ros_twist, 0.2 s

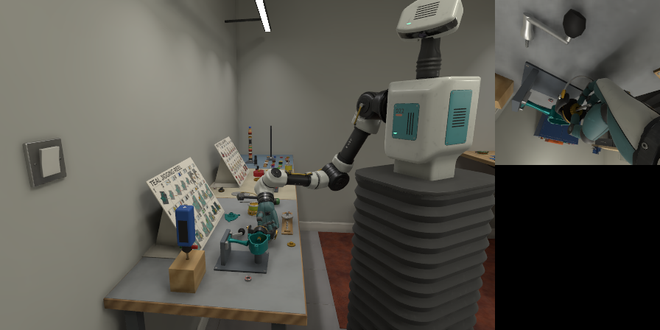R 474 -192 869, 51 86 2, -14 10 -98, 11, tips 18 28 107, 18 64 108, 6 45 62, -10 42 56, -22 42 51. Base. Camera 852 628 1300, -37 -91 -21, -92 38 -2

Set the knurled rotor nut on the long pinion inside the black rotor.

twist: {linear: {x: 0.008, y: 0.015, z: -0.001}, angular: {x: 0.01, y: 0.00, z: -0.02}}
gripper: {position: 0.000}
thumb: {thumb_x: 0.000, thumb_y: 0.000, thumb_z: 0.000}
index: {index_x: 0.000, index_y: 0.000, index_z: 0.000}
middle: {middle_x: 0.000, middle_y: 0.000, middle_z: 0.000}
ring: {ring_x: 0.000, ring_y: 0.000, ring_z: 0.000}
little: {little_x: 0.000, little_y: 0.000, little_z: 0.000}
cmd_vel: {linear: {x: 0.000, y: 0.000}, angular: {z: 0.00}}
